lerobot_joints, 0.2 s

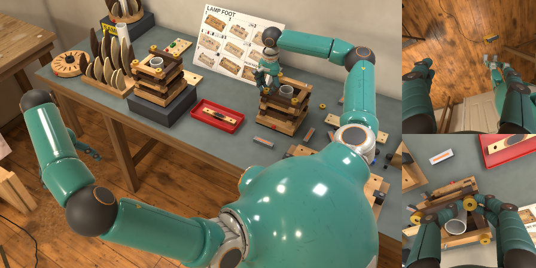R joints 97 75 -75 89 102 -92 28, 508 -326 184, 0 -1 -100, 99 12 -1, 17, tips 0 -18 145, 12 16 145, -12 16 146. L joints -6 138 19 77 136 -95 93, 401 457 358, 0 -1 -100, 0 -100 1, 126, tips 0 75 145, 12 -74 147, -12 -74 147. Torso joints 472. Base. Camera -316 449 1112, 60 -34 -73, -53 -84 -5
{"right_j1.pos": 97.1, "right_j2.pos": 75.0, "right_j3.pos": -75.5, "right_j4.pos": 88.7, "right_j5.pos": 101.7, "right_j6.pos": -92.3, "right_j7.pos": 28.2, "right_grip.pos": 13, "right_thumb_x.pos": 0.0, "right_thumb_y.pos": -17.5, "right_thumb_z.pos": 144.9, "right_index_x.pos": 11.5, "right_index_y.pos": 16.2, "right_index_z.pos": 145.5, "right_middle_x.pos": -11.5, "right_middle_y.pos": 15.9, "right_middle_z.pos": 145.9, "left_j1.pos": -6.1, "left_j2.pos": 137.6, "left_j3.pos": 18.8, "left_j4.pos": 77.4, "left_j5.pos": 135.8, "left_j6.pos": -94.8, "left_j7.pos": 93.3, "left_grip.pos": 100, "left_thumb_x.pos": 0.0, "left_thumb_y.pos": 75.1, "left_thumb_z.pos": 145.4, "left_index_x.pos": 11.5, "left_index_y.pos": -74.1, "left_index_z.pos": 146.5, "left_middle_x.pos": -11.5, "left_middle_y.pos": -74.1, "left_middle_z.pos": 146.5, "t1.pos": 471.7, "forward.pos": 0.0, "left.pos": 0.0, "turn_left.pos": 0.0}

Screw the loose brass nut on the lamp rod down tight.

{"right_j1.pos": 98.3, "right_j2.pos": 74.9, "right_j3.pos": -77.3, "right_j4.pos": 88.3, "right_j5.pos": 102.6, "right_j6.pos": -91.6, "right_j7.pos": 56.4, "right_grip.pos": 1, "right_thumb_x.pos": 0.0, "right_thumb_y.pos": -3.6, "right_thumb_z.pos": 138.9, "right_index_x.pos": 11.5, "right_index_y.pos": 8.3, "right_index_z.pos": 143.5, "right_middle_x.pos": -11.5, "right_middle_y.pos": 6.9, "right_middle_z.pos": 142.9, "left_j1.pos": -6.4, "left_j2.pos": 137.7, "left_j3.pos": 18.8, "left_j4.pos": 77.3, "left_j5.pos": 135.9, "left_j6.pos": -94.7, "left_j7.pos": 93.2, "left_grip.pos": 100, "left_thumb_x.pos": 0.0, "left_thumb_y.pos": 75.1, "left_thumb_z.pos": 145.4, "left_index_x.pos": 11.5, "left_index_y.pos": -74.1, "left_index_z.pos": 146.5, "left_middle_x.pos": -11.5, "left_middle_y.pos": -74.1, "left_middle_z.pos": 146.5, "t1.pos": 472.1, "forward.pos": -0.1, "left.pos": 0.1, "turn_left.pos": 0.0}
